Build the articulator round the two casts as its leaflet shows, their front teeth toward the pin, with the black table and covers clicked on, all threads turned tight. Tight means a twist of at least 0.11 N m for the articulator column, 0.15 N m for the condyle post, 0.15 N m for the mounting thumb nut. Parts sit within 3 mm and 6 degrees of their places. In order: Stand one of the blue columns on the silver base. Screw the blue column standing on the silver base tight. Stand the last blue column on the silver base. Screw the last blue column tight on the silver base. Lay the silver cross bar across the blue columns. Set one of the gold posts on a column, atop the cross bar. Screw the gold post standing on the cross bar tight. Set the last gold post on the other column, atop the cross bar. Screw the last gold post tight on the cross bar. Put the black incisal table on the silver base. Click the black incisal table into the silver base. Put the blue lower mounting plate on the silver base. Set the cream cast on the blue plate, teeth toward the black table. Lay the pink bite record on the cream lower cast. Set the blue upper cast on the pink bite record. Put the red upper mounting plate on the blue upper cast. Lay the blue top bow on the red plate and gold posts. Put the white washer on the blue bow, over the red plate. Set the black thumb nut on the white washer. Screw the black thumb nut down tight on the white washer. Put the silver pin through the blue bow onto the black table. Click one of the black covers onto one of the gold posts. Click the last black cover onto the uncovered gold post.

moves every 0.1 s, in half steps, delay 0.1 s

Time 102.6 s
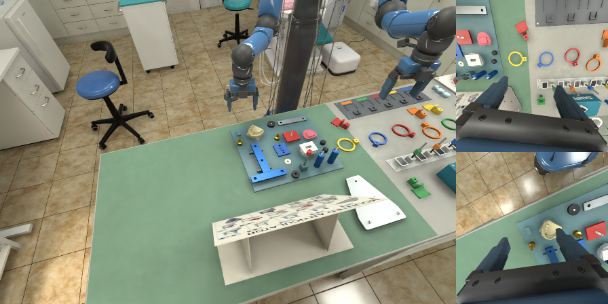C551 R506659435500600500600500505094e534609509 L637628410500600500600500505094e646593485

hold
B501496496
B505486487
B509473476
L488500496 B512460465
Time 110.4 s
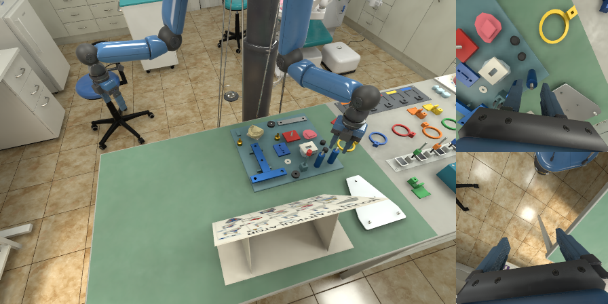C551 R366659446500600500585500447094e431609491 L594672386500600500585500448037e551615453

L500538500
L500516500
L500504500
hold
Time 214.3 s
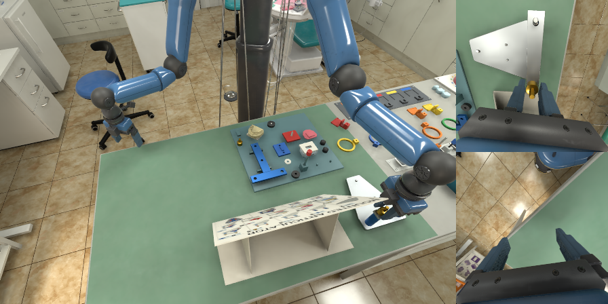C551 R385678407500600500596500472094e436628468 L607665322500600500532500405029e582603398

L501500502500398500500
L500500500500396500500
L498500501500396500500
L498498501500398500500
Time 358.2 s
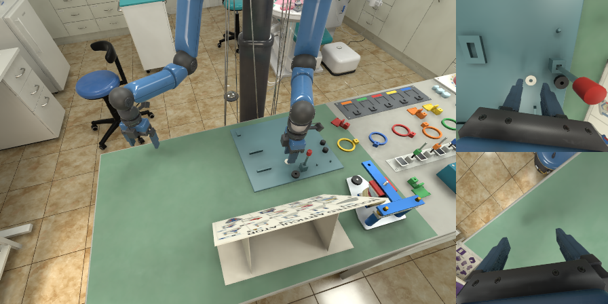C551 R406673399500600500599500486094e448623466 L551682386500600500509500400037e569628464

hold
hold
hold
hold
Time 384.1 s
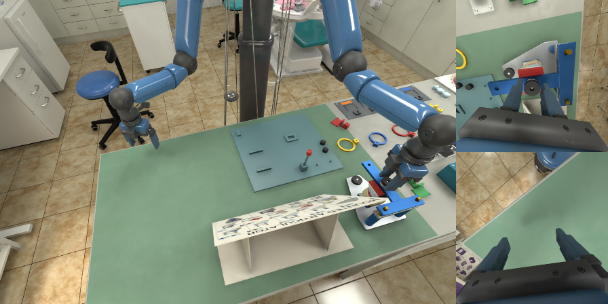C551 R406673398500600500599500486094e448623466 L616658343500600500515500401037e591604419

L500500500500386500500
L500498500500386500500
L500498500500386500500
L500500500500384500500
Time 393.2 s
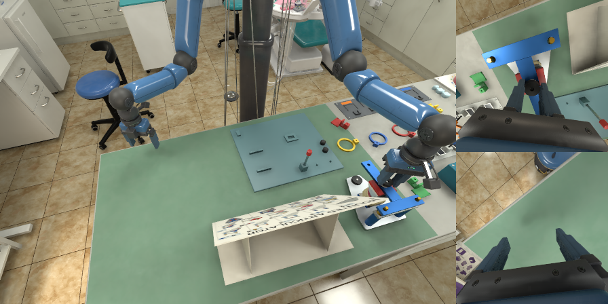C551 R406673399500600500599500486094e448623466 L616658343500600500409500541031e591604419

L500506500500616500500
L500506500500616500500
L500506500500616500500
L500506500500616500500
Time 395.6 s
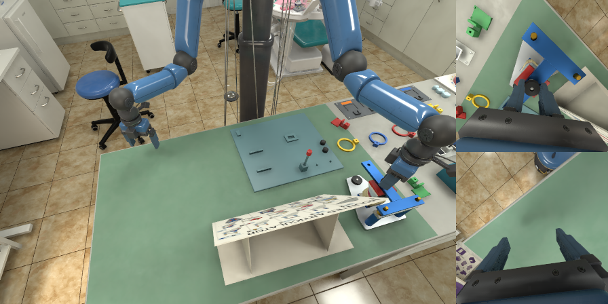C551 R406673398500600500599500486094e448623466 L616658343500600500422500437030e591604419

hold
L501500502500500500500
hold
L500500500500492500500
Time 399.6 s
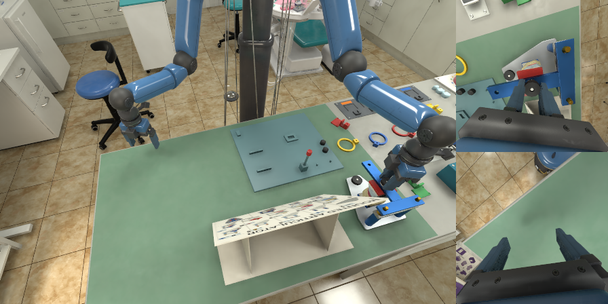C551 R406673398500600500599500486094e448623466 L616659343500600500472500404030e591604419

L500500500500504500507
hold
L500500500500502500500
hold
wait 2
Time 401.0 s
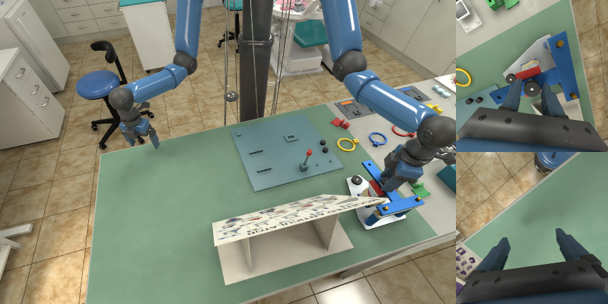C551 R406673398500600500599500486094e448623466 L616659343500600500468500405040e591604419

L500480500
L498470501
L498466501
L490474507501494502491
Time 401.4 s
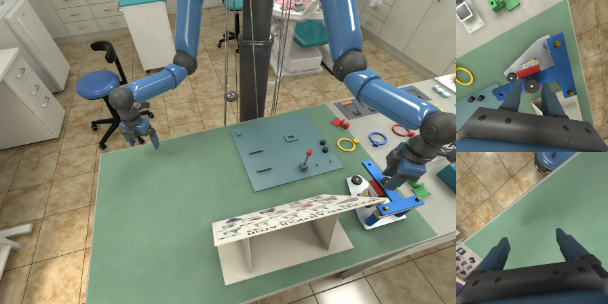C551 R406673398500600500599500486094e448623466 L616655343500600500468500405040e591604419

L477488516501482504500
L455500534502462506500
L429500552502442510500
L410500563500428514500
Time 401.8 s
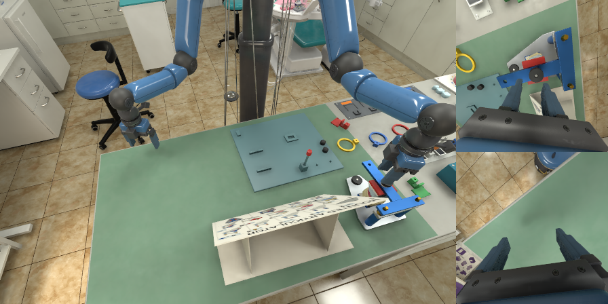C551 R406673398500600500599500486094e448623466 L608652348496600500489500401031e587610425

L401500568499420516500
L400500570497418517500
L401500568494418516500
L404500565493418515500
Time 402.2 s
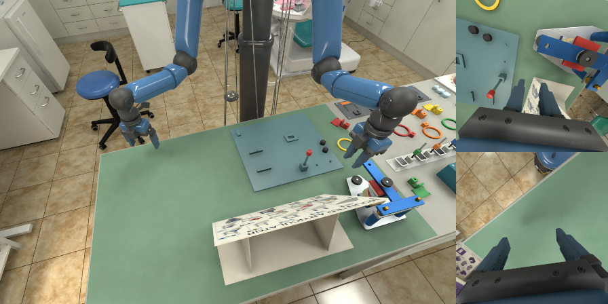C551 R406673398500600500599500486094e448623466 L586652363487599492548499412031e578622444

L407500562492422513500
L423504554490432510500
L444510539493450507500
L465516524496470505500
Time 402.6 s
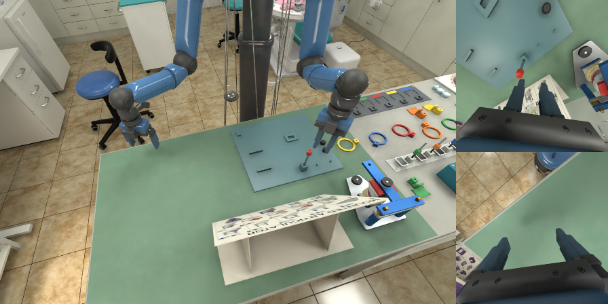C551 R406673399500600500599500486094e448623466 L568653375488597477587499451031e572628463

L484520509
L498518501498498501500
hold
L500502500500500500500
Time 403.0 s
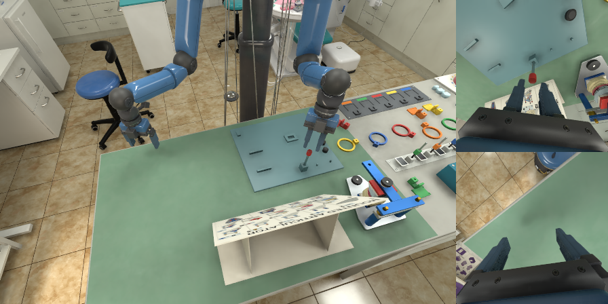C551 R406673398500600500599500486094e448623466 L565656377489596475591500459031e572628467

hold
hold
L498522501
L498542501
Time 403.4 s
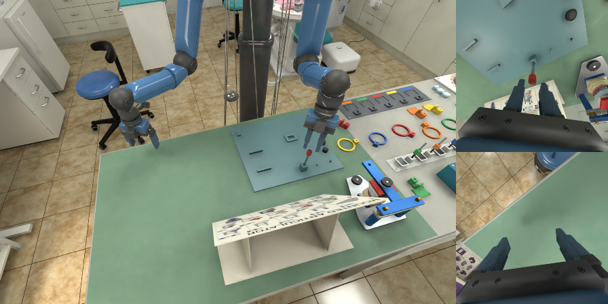C551 R406673399500600500599500486094e448623466 L565656377489596475591500459031e572628467

L501534502
L501514502
L501504502
L500502500
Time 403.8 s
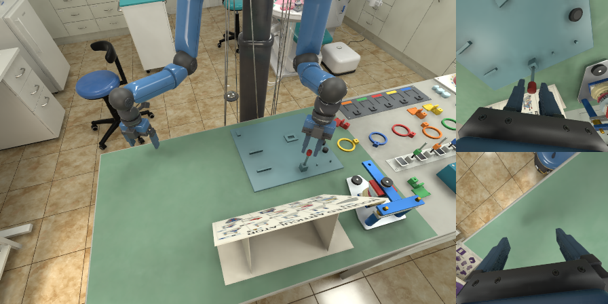C551 R406673398500600500599500486094e448623466 L564663377489596475591500459031e572629469

L500500500500500500480
hold
hold
hold
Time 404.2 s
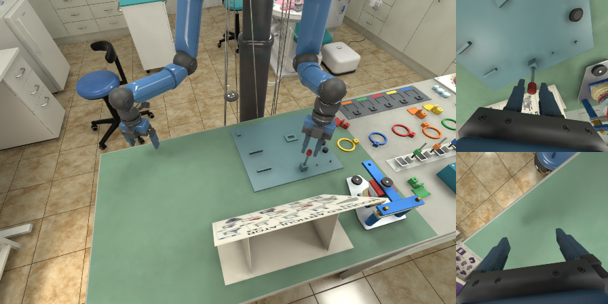C551 R406673398500600500599500486094e448623466 L564663377489596475591500459027e572629469

hold
hold
L500498500500500500493
L500494500
L500488500
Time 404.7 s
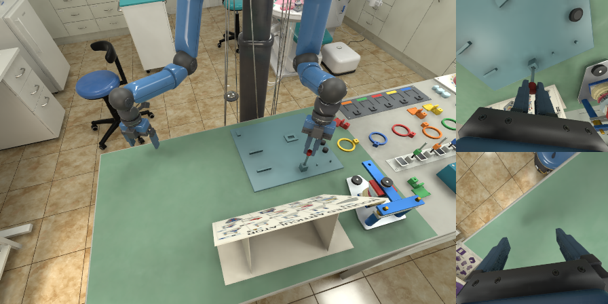C551 R406673398500600500599500486094e448623466 L564663377489596475591500459016e572629469

L500476500
L500464500
L500458500
L500460500
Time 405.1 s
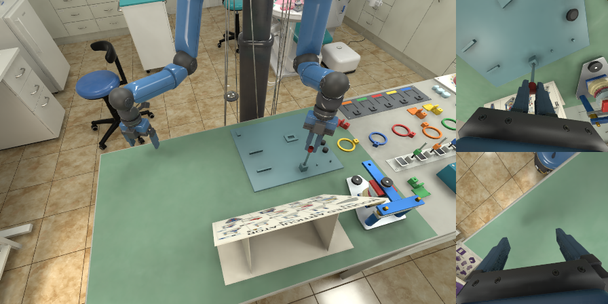C551 R406673398500600500599500486094e448623466 L564656377489596475591500459016e572628467

L500476500
hold
hold
R500498500 L500498500
R500490500e500490500 L498490501e500490500
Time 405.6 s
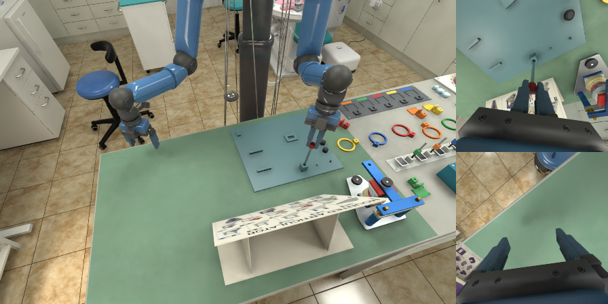C551 R406673398500600500599500486094e448623466 L564653377489596475591500459016e572628466

R500478500e500478500 L499476503e500478500
R500472500e500472500 L501472502e500472500
R501478502e500476500 L501478502e500476500
R501490502
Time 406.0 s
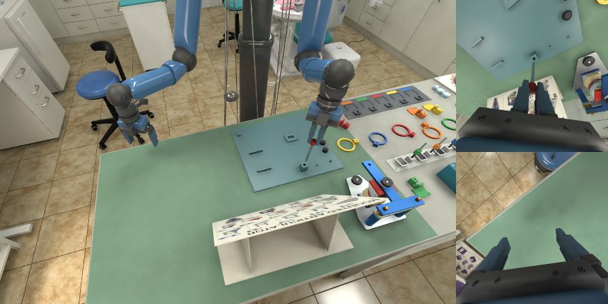C551 R406667398500600500599500486094e448618466 L564647378489596475591500459016e572623466

hold
hold
hold
hold
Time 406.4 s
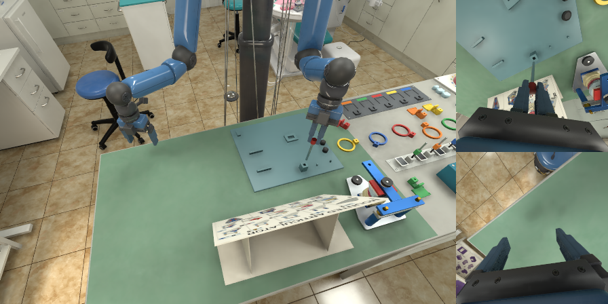C551 R406668398500600500599500486094e448618466 L564647378489596475591500459016e572623466

L508482490500496500500
L518464477500488500500
L545440452500474500500
L571424431500460500500
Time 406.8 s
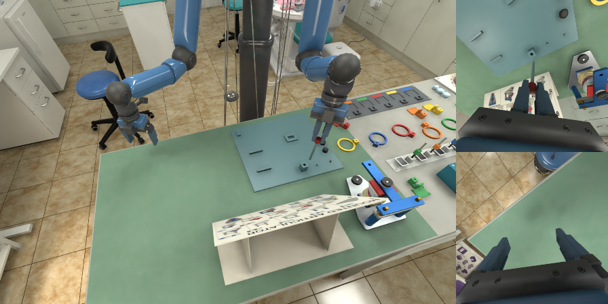C551 R406667399500600500599500486094e448618466 L570640372491596473595500469016e573621458

L593440431503452501500
L609468444503448501500
L620486466500446500500
L621494489499448498500
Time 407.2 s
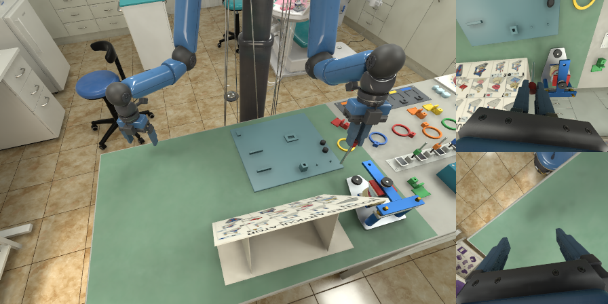C551 R406668398500600500599500486094e448618466 L593631360501597474600501507016e579616442

L604498506499458498500
L578500514499470498500
L544506511501482497500
L515510504
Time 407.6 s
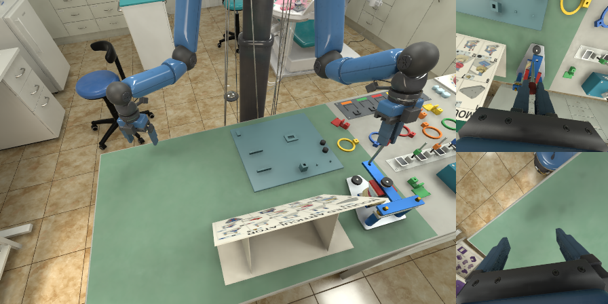C551 R406667399500600500599500486094e448618466 L610631361508596474595501530016e584615442

hold
L500502500
hold
hold
hold
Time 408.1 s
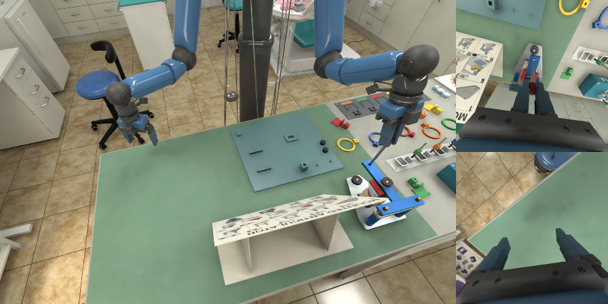C551 R406667398500600500599500486094e448618466 L611632361509596475595500532016e584615442

hold
L499504503498500501500
L501510504
L501508504498500501500
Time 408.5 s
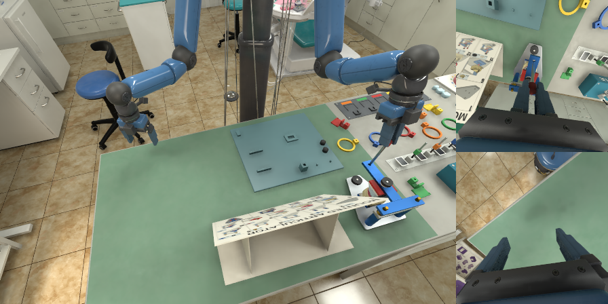C551 R406667398500600500599500486094e448618466 L611633362508596474595500532016e584616443

L502504503
L501504502
L500506500
L500506500
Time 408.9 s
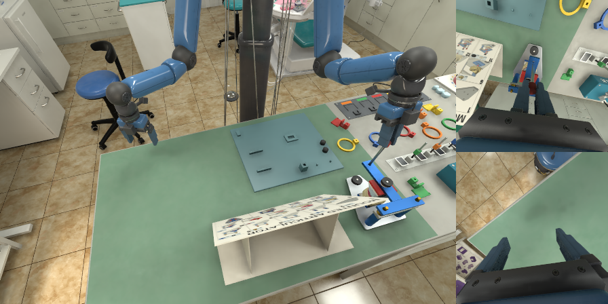C551 R406667399500600500599500486094e448618466 L611635362508596474595501532016e584616444

L500506500
hold
hold
hold
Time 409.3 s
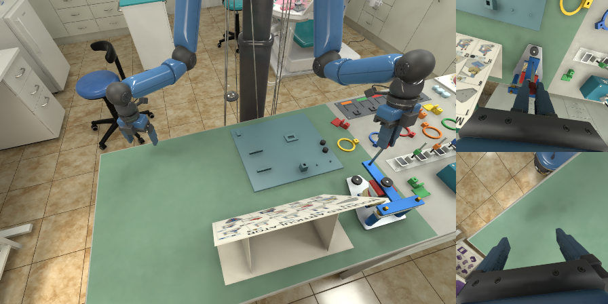C551 R406667398500600500599500486094e448618466 L611636362508596474595501532016e584616444

hold
L498506501
L498518501
L500534500
L500546500
L498554501
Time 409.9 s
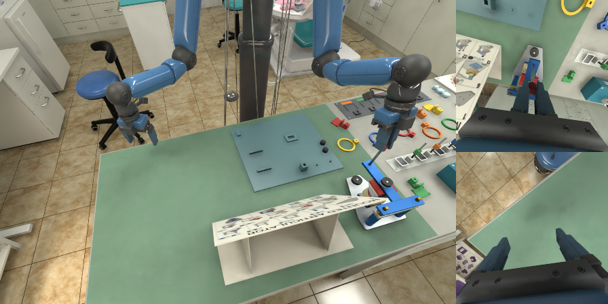C551 R406667398500600500599500486094e448618466 L611640362508596474595501532016e583617446

L498554501
L500554500
L501552502
L499536503
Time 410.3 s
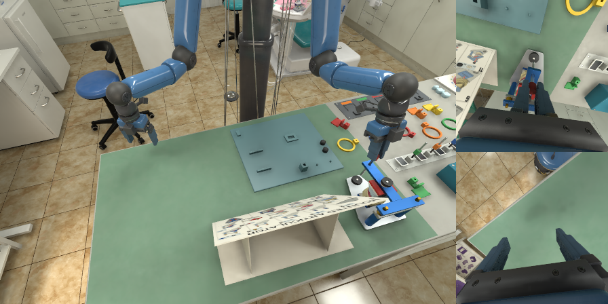C551 R406667398500600500599500486094e448618466 L611654362508596474595501531016e582619451

L498520501
L500510500
L500506500
hold
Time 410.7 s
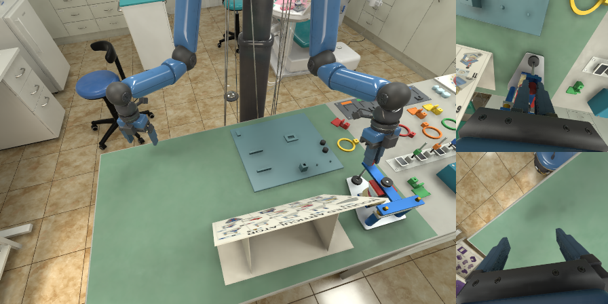C551 R406667398500600500599500486094e448618466 L611658362508596474595501532016e581619451

hold
R500498500 L500502500501500502510
R500494500 L500500500501500502509
R500486500 L498488501
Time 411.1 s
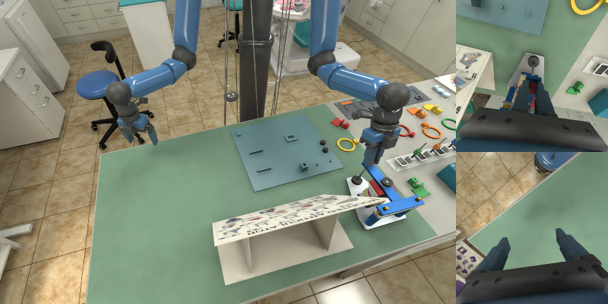C551 R406667399500600500599500486094e448618466 L611658362508596474595501532016e581619451

R500480500 L498474501
R500476500 L500464500
R500476500 L501464504500500500509
R500476500 L494478519503500501500
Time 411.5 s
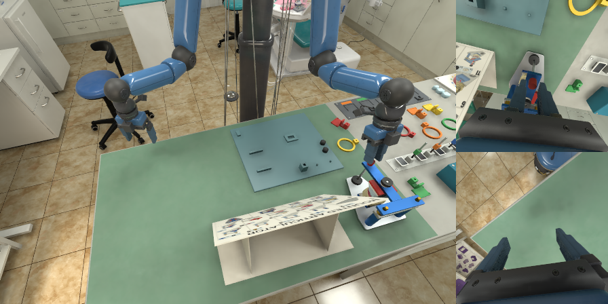C551 R406663398500600500599500486094e447617465 L611653362507596474595501531025e582619450

R500478500 L484494540507500503500
R501486502 L471506571511500502500
R499492503 L462516597515500504500
L457538613518500505500
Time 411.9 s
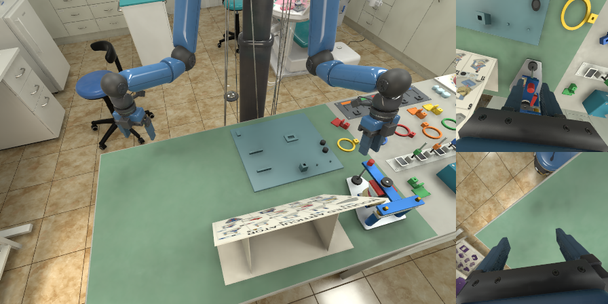C551 R406659398500600500599500486094e447617465 L607652371506598479595501532035e580621456

L454558617519500506500
R500500500 L455572614519500506500
L459578606518500505500
L468576583514500503500
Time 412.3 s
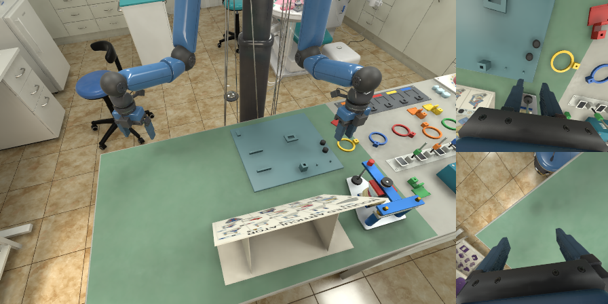C551 R406659399500600500599500486094e447617465 L596666399502600494595500532035e571624480

L478570556509500503500
L489550530
L497528509
L498512501
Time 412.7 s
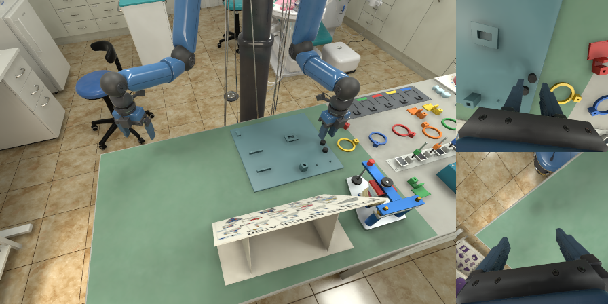C551 R406659399500600500599500486094e447617465 L592678410500600499595500532035e570623487

hold
hold
L501514502
L503530501
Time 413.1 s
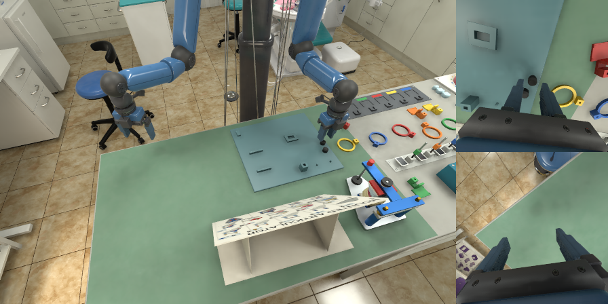C551 R406659398500600500599500486094e447617465 L592680410500600499595500532035e569623487

L502534499
L500532500
L500522500
L500512500
